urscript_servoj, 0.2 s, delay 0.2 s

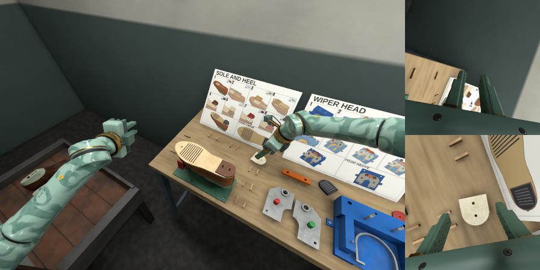R joints 86 41 -113 72 -92 48 -34, 571 -262 873, 22 25 -94, 75 -67 -1, 72. L joints 18 37 -23 119 24 -65 144, 556 251 1024, 91 -8 -40, 40 -5 91, 22. Torso joints 386. Base. Head 0 46. Camera 131 0 1424, 70 0 -72, 0 -100 0
servoj([1.4924, 0.7084, -1.9787, 1.2585, -1.6028, 0.8417, -0.5914]) # right
rq_move(88) # right
servoj([0.3184, 0.6525, -0.4039, 2.0840, 0.4130, -1.1258, 2.5183]) # left
rq_move(204) # left
set_torso([0.386])
set_base([0.000, 0.000, 0.0000])
set_head([-0.0013, 0.7988])

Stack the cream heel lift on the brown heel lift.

servoj([1.4121, 0.6543, -1.9650, 1.1638, -1.5909, 0.7947, -0.6056]) # right
set_base([0.000, 0.000, -0.0003])
set_head([-0.0028, 0.7984])
